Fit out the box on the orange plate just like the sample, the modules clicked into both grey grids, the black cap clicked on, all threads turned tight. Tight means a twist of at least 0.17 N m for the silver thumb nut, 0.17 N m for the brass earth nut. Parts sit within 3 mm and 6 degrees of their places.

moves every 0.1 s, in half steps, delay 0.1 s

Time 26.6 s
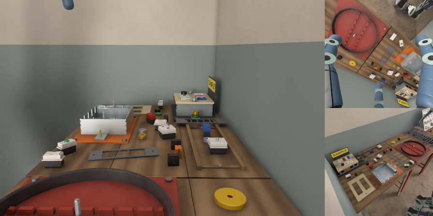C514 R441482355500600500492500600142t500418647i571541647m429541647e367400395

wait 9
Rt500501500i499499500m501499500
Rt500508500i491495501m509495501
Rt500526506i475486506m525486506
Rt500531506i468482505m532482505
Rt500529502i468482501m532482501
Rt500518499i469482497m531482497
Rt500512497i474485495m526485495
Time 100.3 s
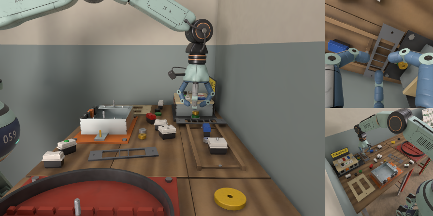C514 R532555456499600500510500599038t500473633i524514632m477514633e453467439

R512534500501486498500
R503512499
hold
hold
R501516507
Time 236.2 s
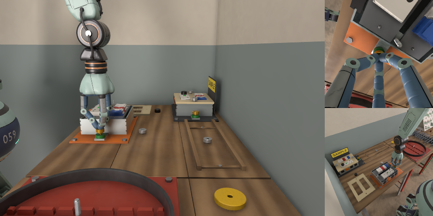C514 R454556422500600501598500481001t500492647i507504647m493504647e419415422

R501516498499618502500
R499516497499620502500
R497516498499620502500
R497516498499618502500
R497516498499616502500
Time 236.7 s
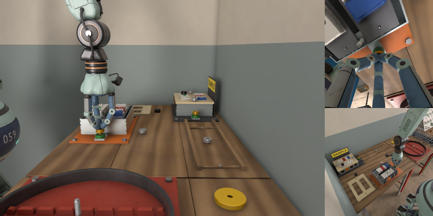C514 R455556422500600501529501404000t500492647i506504647m492504647e419415421

R497516498499618502500
R497516498499618502500
R498516499501618503500
R497516501501618503500t500500499i501501499m502500499
R497516501500616504500t500500498i502501498m503500499
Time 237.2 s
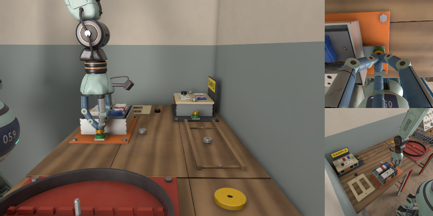C514 R455557422501600501429501429000t500492647i506504647m492504647e419415421

R497514501498610503500i503502498m504500498
R498514499499570502500t500501499m504500499
R498512499500528500500t500502500i500500501m503500500
Rt500501502i498499501m502499501
hold
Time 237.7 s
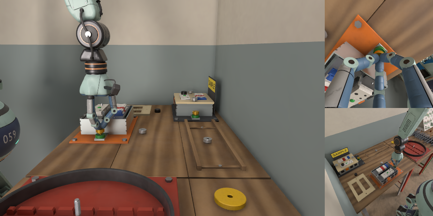C514 R455557422501600501403501475001t500492646i509505646m494505646e419415422

R499512497t500500501i497499501m498499501
R499504497t500499501i496498501
R499496497499492502500i495497501m499499500
R500496500500450500500i495497500
R499498502500406500500t500501499i498499499
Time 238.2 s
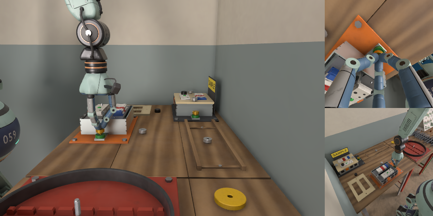C514 R455556422500600501408501460001t500491648i506503649m492504647e418414421

R500500500500388500500i500500498
R500500500500384500500i501501498
R500500500501384498500
R500500500501382498500
R498500499500380500500
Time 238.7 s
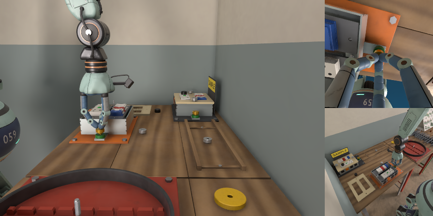C514 R455556422500600501491501400002t500491647i508504647m492504647e418414422

R498500499500380500500
R500500500500382500500
R500500500500382500500
R500500500502382501500
R500500500502382501500
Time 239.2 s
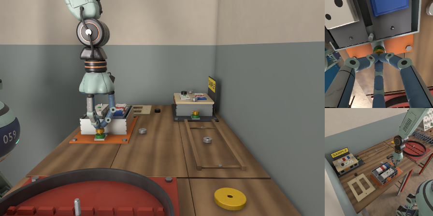C514 R454556422500600501585501447002t500491647i508504647m492504647e418414422

R500502500501382498500
R500502500501382498500
R500500500500380500500
R500500500500382500500
R500500500501382498500
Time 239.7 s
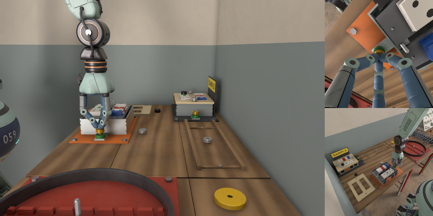C514 R454556422500600501585500552002t500491647i508504647m492504647e418414422

R500500500501384498500
R500500500500380500500
R500500500500382500500
R500500500501382498500
R500500500501384498500
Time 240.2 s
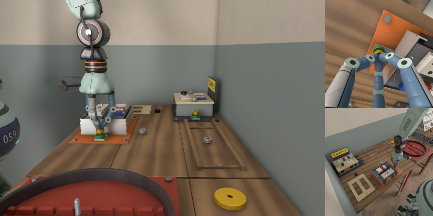C514 R454556422500600501493499600002t500491647i508504647m492504647e418414421

R500500500500382500500
R500500500500380500500
R500502500501382498500
R500502500501390498500
R500500500500432500500
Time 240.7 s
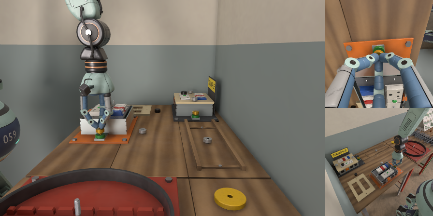C514 R454556422500600501409499541002t500491647i508504647m492504647e418415421

R500500500500474500500
hold
hold
R500508500
R500518500500508500500
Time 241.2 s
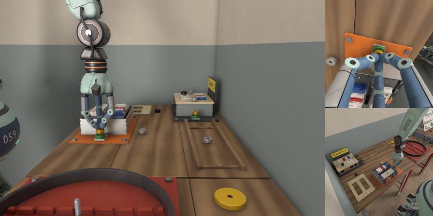C514 R454557422500600501405499530001t500492647i508504647m492504647e419415421

R500514500500550500500
R500514500499594502500i499499500
R500514500499614502500i498498500m501498500
R500514500499620502500i497498500
R500514500499620502500i496498500m502496500
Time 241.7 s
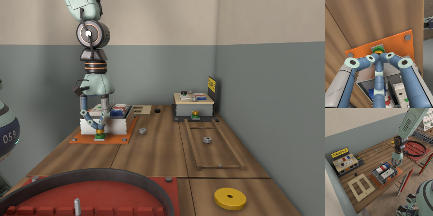C514 R454557422500600501454499589001t500492647i508504647m493505647e419415422

R500514500499618502500i496498499m502496499
R501514498500620500500i495498499m502496499
R501514498500620500500
R501514498499620502500i499501499m500500499
R499514497499620502500m500501500
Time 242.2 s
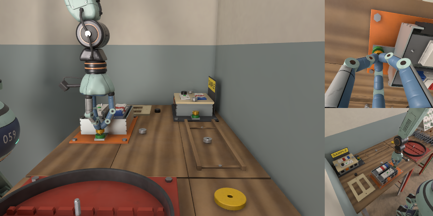C514 R454557422500600501558499582000t500492647i507504647m493503647e419415422

R499514497499620502500i500502499
R501514498500620500500
R501514498500620500500t500498501m499498501
R501512498502620501500i499500501
R500512500501620503500t500497502m497497502
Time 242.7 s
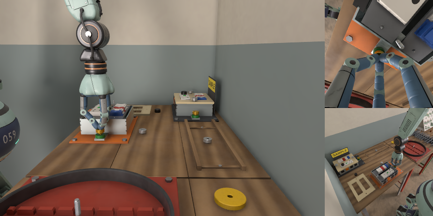C514 R454557422500600501599500486000t500493646i508505646m494505646e419415422

R498514499499620502500t500496503m496496503
R498514499499620502500
R498514499500618500500
R498514499499618502500t500500499m498501499
R497516501499620502500t500501499m496502499
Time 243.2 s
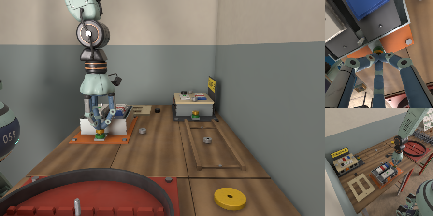C514 R455557422500600501532501405000t500491647i508504647m494503647e419415421

R497516501499620502500t500502498
R497514501499620502500i498500500m499501500
R497514501501620503500t500501500i498499501m501500501
R497512501502620501500m503499501
R497512501499620502500t500500501m504498502
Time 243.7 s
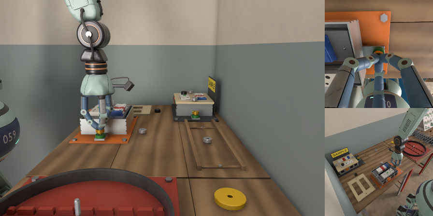C514 R455557422500600501430501429000t500492646i507504646m492504646e419415421

R499514502499612502500i499500501
R501514503500570500500i499501501m504499501
R502516501500528500500
hold
hold
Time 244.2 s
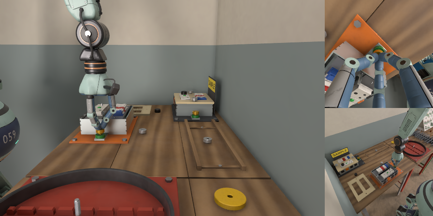C514 R454557422500600501403500475000t500491647i508503648m495504648e419415422

R501506498
R501498498500492500500
R501498498500452500500i499501499m498501498
R500498500500408500500
R500500500501386498500m499500498
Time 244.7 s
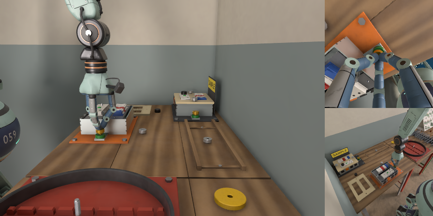C514 R454556422500600501418500443001t500491647i508504648m493505647e418415422

R500500500501382498500i499500499
R500500500500382500500
R500500500500382500500
R500500500501384498500
R500500500501382498500
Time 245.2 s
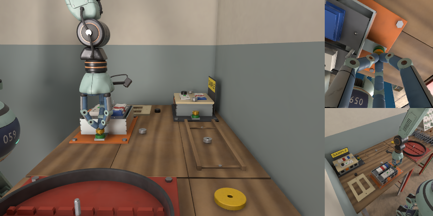C514 R454556422500600501513501401002t500492647i508504647m492505647e418414422

R500500500500380500500
R500502500500380500500
R500502500500382500500
R500500500500384500500
R500500500500382500500
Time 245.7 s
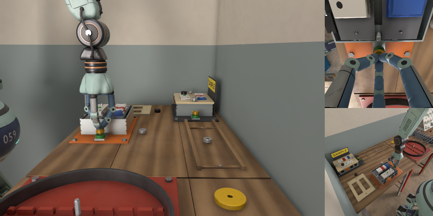C514 R454556422500600500594500467002t500492647i508504647m492505647e418414422

R500500500500382500500
R500500500500382500500
R500500500503382499500
R500500500503382499500
R500502500500380500500
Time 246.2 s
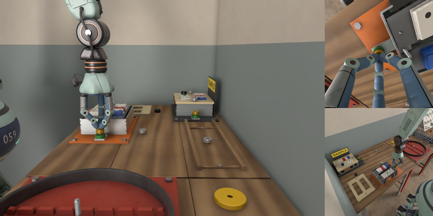C514 R454556422500600501572499569002t500492647i508504647m492505647e418414421

R500502500498382499500
R500500500501384498500
R500500500501382498500
R500500500500380500500
R500500500500382500500
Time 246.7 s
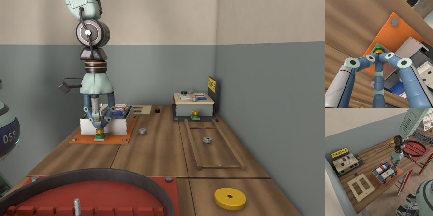C514 R454556422500600501471499596002t500492647i508504647m492505647e418415421

R500500500501384498500
R498500499501382498500
R500500500500390500500
R500500500500430500500
R500500500500474500500
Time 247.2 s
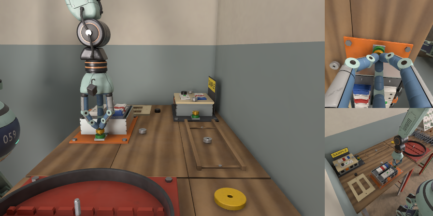C514 R454556422499600501405499532002t500492647i508504647m492505647e418415421

hold
hold
R500510500
R500518500500510500500
R500514500500550500500
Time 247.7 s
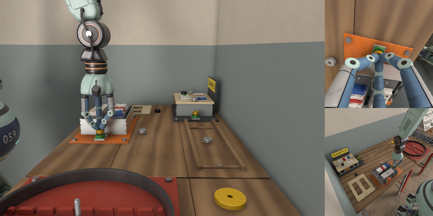C514 R455557422500600501405499532001t500492647i508505647m493505647e419415421

R499514502500592500500i499499500m501498500
R499514502499614502500t500499500i498498500m501497500
R500514500499620502500i498497500m502497500
R500514500499620502500i497497500m502496500
R501514498500620500500
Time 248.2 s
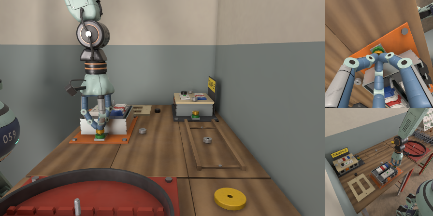C514 R454557422500600501474499597001t500491647i508503647m493504647e419415422

R501514498500620500500t500501500i496498499
R502514497499620502500
R500516496501620503500
R499516497499620502500
R499516497499620502500i499502499m499500499
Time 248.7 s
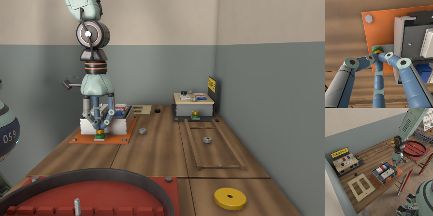C514 R455557422500600501575499566000t500491647i508503647m494504647e419415422

R499516497499618502500t500502499i498503499m498500499
R497514496499618502500t500503499i498503498
R499514497499620502500i497503499m497499500
R501514498499620502500t500502501i496501500m497496501
R502512497500620500500t500500501i495500500m496494501
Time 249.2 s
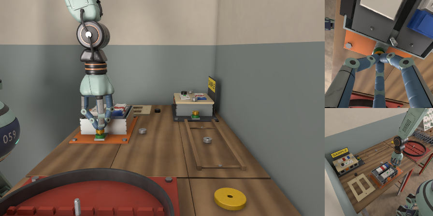C514 R454557422500600501593500464001t500493646i508505646m493506646e419415422

R502512497500620500500
R500514496499620502500t500498500i498498500m501500500
R499514497499618502500t500497500i498498500
R497514498499618502500m502501500
R497514498499620502500m503502501
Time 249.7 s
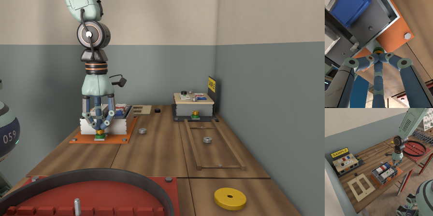C514 R455557422500600501510501401001t500491646i507503646m492503646e419415421

R497514501499620502500t500500501i497501501m504503501
R497514501499620502500t500501501i497502501m505504501
R497514501499618502500
R497516501501620503500
R500516500502612501500
